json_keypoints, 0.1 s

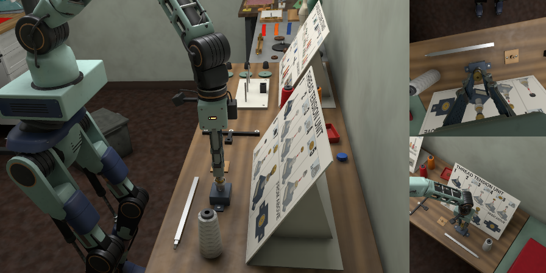R 543 -202 105, 0 0 -100, -14 99 0, 24. Base. Camera 723 -957 654, -23 83 -52, 97 21 -8
{"arm": {"points": [542.5, -201.5, 225.0, 546.0, -223.3, 105.1, 539.7, -180.2, 105.0]}, "base": [0.0, 0.0, 0.000]}

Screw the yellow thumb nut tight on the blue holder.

{"arm": {"points": [542.8, -201.6, 226.1, 539.7, -219.6, 106.3, 545.2, -186.0, 105.9]}, "base": [-0.1, 0.0, 0.000]}
